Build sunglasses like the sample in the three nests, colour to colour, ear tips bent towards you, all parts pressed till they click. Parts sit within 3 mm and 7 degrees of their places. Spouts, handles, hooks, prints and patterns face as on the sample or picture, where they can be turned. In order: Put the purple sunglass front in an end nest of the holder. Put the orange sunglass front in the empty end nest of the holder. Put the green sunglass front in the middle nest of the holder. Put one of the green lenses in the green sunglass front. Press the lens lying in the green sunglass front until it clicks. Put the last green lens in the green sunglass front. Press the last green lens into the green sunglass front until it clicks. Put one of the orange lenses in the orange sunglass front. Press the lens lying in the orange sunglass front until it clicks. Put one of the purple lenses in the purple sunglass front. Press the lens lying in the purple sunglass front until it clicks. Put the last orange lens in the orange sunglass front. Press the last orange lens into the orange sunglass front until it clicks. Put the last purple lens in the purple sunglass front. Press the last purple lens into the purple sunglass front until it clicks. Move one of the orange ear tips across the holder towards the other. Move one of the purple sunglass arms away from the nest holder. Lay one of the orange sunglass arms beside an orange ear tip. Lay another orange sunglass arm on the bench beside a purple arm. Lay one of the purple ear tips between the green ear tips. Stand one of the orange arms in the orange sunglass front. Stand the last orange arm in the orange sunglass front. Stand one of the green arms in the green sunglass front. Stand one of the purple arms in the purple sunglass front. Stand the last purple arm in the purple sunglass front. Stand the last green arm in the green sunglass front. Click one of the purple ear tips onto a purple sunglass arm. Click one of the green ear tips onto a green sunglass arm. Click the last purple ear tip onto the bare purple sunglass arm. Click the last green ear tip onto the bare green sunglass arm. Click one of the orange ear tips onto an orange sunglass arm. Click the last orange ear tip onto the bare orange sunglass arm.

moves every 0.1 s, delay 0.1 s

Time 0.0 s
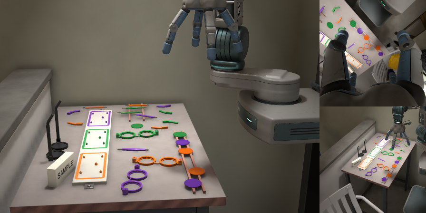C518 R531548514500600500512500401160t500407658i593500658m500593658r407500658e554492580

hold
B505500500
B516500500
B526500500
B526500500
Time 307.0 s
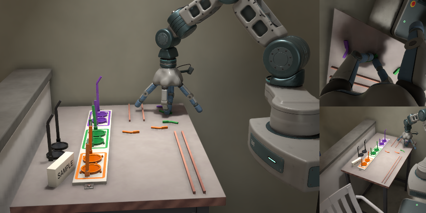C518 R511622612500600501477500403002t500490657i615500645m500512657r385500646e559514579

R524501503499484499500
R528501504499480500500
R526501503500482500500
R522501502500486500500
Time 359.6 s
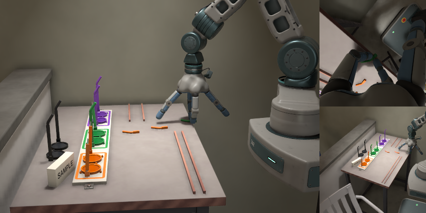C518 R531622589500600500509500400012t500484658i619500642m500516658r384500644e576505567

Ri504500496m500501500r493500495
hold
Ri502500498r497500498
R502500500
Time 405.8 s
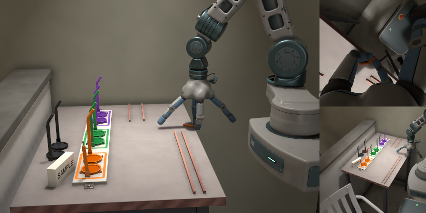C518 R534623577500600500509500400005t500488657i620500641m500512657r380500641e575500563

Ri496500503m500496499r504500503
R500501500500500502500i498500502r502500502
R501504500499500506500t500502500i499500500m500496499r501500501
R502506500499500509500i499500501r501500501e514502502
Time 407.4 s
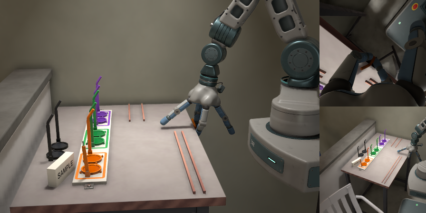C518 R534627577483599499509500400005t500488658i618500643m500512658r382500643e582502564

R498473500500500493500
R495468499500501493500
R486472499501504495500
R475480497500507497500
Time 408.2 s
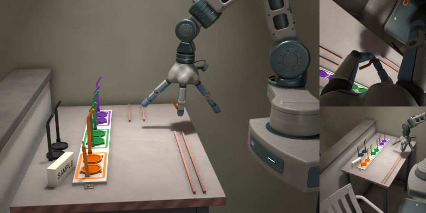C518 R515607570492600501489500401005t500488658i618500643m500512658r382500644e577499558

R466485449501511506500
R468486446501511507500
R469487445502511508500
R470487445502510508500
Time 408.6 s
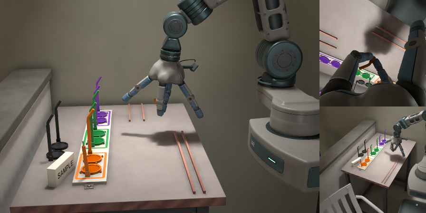C518 R501601548483598505473501404005t500488658i618500643m500512658r382500644e572498552

R470487445502510508500e482504480
R469487445502510507500
R470486445503510507500
R469487445503510507500
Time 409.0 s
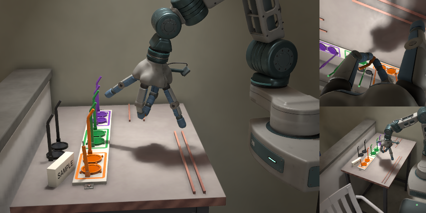C518 R488595525474596512459500409005t500488658i618500643m500512658r382500643e563499542

R470487445503510507500
R470487445504510507500
R469487445504511507500
R469488445504510507500
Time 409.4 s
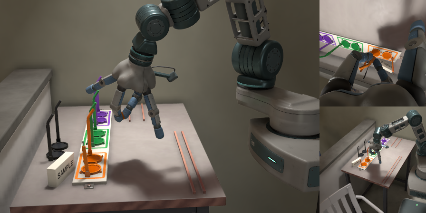C518 R475590503468592521445500416005t500488658i618500643m500512658r382500643e549503526

R470489449504509506500
R471492456504508505500
R473500472503505504500
R477506488e481515478
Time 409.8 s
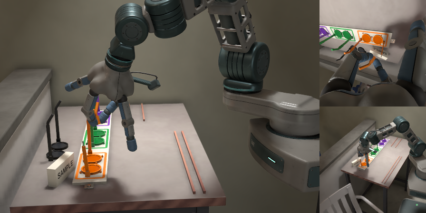C518 R463587485465589529436500423005t500488658i618500643m500512658r382500643e536509506

R485506498
R492503500500500501500
R497501499
hold
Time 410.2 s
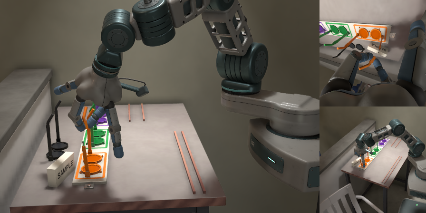C518 R459589484464588530436500423005t500488658i618500643m500512658r382500643e533512503

hold
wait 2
R501500501
R503500501 B503500500
R506500502 B506500500
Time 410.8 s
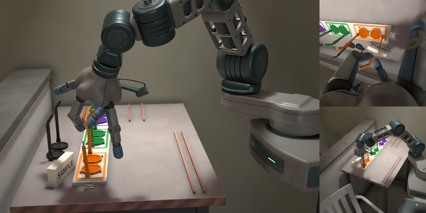C518 R459589484464588530436500423005t500488658i618500643m500512658r382500643e533512504

R508500502 B509500500
R511500503 B511500500
R513500503 B513500500
R513500503 B514500500
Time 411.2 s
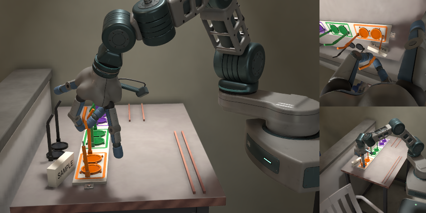C518 R459589484464588530436499423005t500488658i618500643m500512658r382500644e532510505

R514500503 B514500500
R514500503 B513500500
R512500503 B512500500
R510500503 B510500500
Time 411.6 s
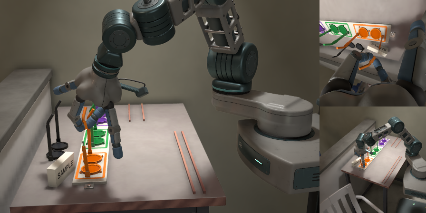C518 R459589484463588530436499423005t500488658i618500643m500512658r382500643e530509506

R507500502500500499500 B507500500
R505500501 B504500500
hold
hold
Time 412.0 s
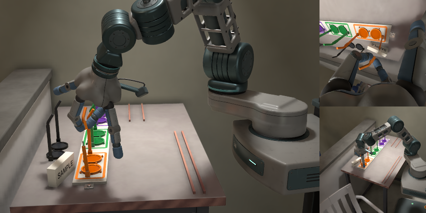C518 R459589484464588530436500423005t500488658i618500643m500512658r382500643e529508506

R500501499502506501500
R500502498504513503500t500504498i498500501m500495498
R499504495506521504500i496500503r502500501
R499504495508527504500i495500504m500494497r503500502
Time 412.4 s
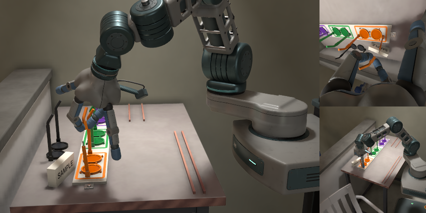C518 R459589484466586537427501432004t500489658i617500644m500512658r382500644e525511498

R498505494510530504500t500504498i495500504r504500503
R498506494511530503500i495500503r506500504e467517435
R500505495510526502500e472512442
R500504496508520501500e479507453
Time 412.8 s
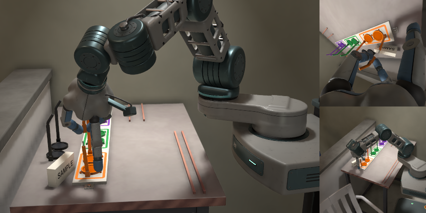C518 R458591482483579559406503467004t500489657i611500648m500512658r387500647e513517475

R500503498506516501500e484504460
R500504499505511500500i499500501r502500501
R500506499503506500500
R499506501501503500500e497502492
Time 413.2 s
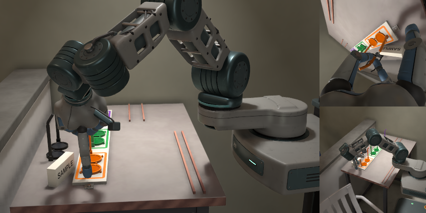C518 R459593481495574567401505487004t500489657i610500649m500512658r390500649e508520463

R499504502e499498496
Re501496497
hold
R500500500500500501500
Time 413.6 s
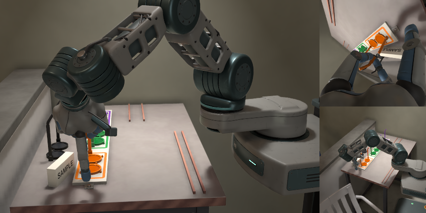C518 R459594482496574568401505489004t500489657i609500650m500512658r391500649e508519461

R500500500
hold
hold
hold
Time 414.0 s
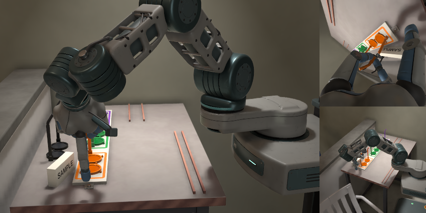C518 R459594482496573568401504490004t500489657i609500650m500512658r391500649e508519462

R495501499502499498500
R492502499503499498500
R494503498503499498500
hold
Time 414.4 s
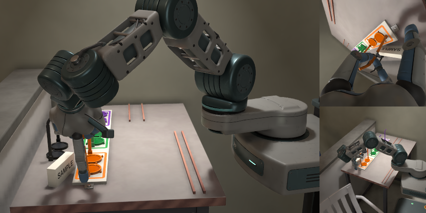C518 R456595481497572570401507489004t500489657i609500650m500512658r391500649e506522458

hold
hold
Re502497497
R500501500
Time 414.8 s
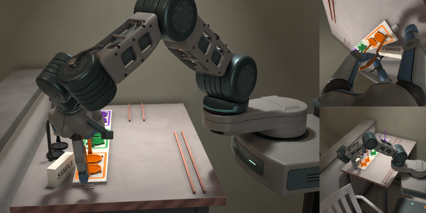C518 R456595482497571570401507489004t500489657i609500650m500512658r391500649e506522457

R500503499
R500504501
R500505501e501497498
R500506500e502497497
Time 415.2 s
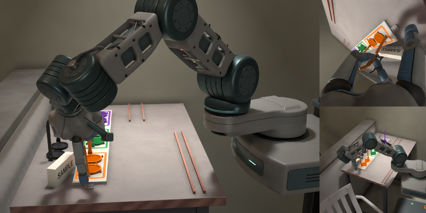C518 R457596482497571570401507489004t500489657i609500650m500512658r391500649e507522456

hold
hold
R500500501
hold
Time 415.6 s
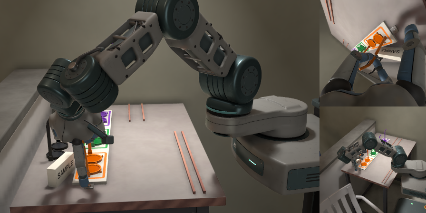C518 R457597482497571570401507489004t500489657i609500650m500512657r391500649e507521456

hold
R502500505497499504500t500509495i501500499m500487493r499500500
R505500509495499507500t500515491i499500500m500478487r500500501
R505499508496499505500t500520487i496500503m500470480r504500503
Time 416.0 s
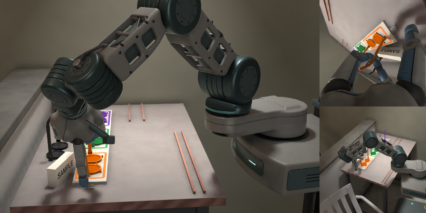C518 R457597483493573568401502488003t500490657i609500649m500512657r390500649e510516461

R502500502i493500504m500470479r507500504
Ri493500504r505500503
Rr505500502
Ri495500503r505500502
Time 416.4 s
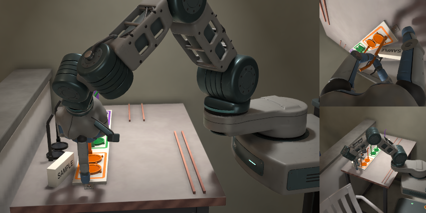C518 R458598484491574567401500487001t500490656i602500653m500511657r396500653e511514462

R500502500
R500505500i496500502r504500502
R500507500
R500508500
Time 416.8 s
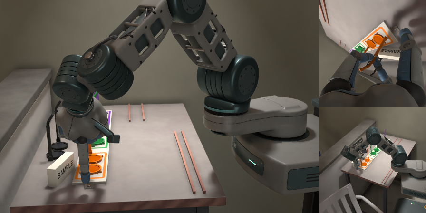C518 R458599484491574567401500487001t500490656i598500656m500511657r401500655e511515462

R500509500
R500510500
R500510500
R499509500
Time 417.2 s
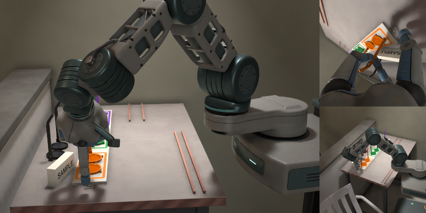C518 R458600484491574567401499487001t500491656i597500656m500511657r402500655e510515461

R499509501
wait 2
R499506501t500509495m500484491
R499503501t500499500m500499500
R499501501500500499500t500498500m500502500
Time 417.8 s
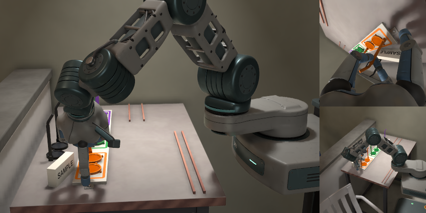C518 R458600483491574567401499487002t500491656i597500656m500512657r402500655e510515462

R499500501500501500500t500496500m500504500
R499498501t500494500i508500496m500506499r493500496
R500497501500501500500t500493501i515500491m500506500r485500492
Ri515500491m500504500r485500491
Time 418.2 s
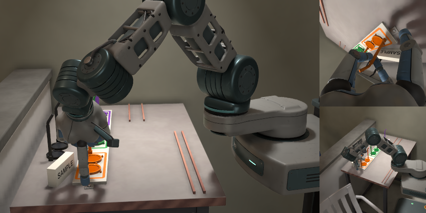C518 R458600484492574567401500488012t500485656i600500655m500516657r399500654e510515462

R500499500500501500500i514500491r486500490
Ri512500492r488500491
Rt500500501i510500492r490500492
Ri508500493
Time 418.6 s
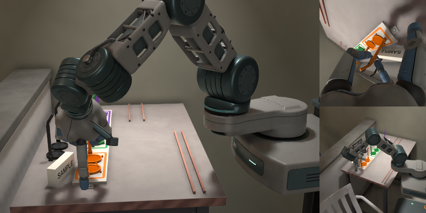C518 R458600484492574567401500489018t500481657i618500644m500519657r382500643e510515462

R501500499500496500500t500493500m500507500r496500496
R502499498500489500500
R504494494500481500500
R508488488500475500500t500497500
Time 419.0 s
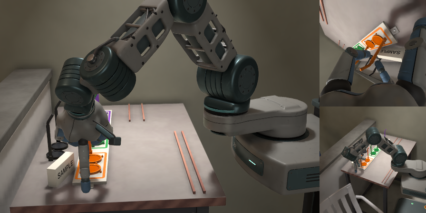C518 R458599483486574566402500479030t500475657i623500639m500524657r377500638e515511464

R513483486497472498500
R517480490492472495500
R520480496489474492500
R521481498488475490500
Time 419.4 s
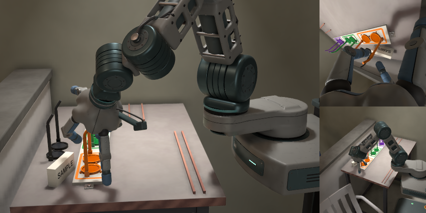C518 R463592478465579551418500443033t500474657i624500638m500526657r376500638e531499479

R525481507488479489500
R532478524488486488500
R537477538489493488500
R538479544490498488500
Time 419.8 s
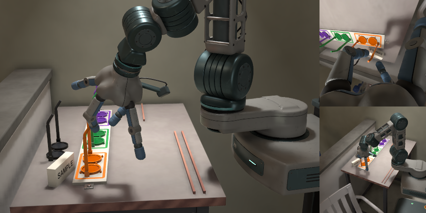C518 R475584483467590527436500423033t500474657i624500638m500526657r376500638e548496508

R532483540492501490500
R523487531495502492500
R515492520497502494500
R508495511
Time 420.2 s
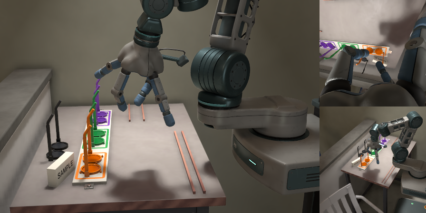C518 R487578497478596517437499423033t500474657i624500638m500526657r376500638e559501523

R504497506
hold
hold
R500500500
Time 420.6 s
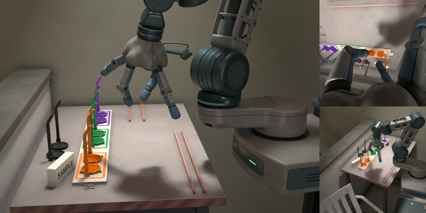C518 R489577499480596517436500423033t500474657i624500638m500526657r376500638e560501524

hold
hold
hold
hold
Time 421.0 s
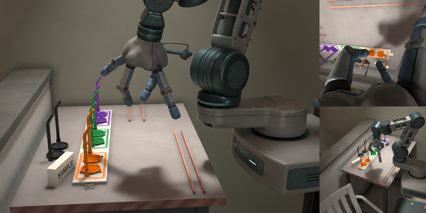C518 R489577500480596517436500423033t500474657i624500638m500526657r376500638e560501524

hold
hold
hold
hold
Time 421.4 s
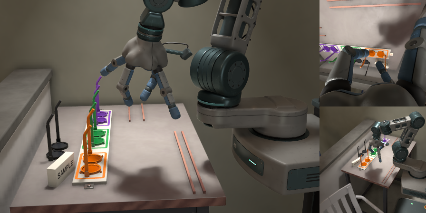C518 R489577499480596517436500423033t500474657i624500638m500526657r376500638e560501524

done
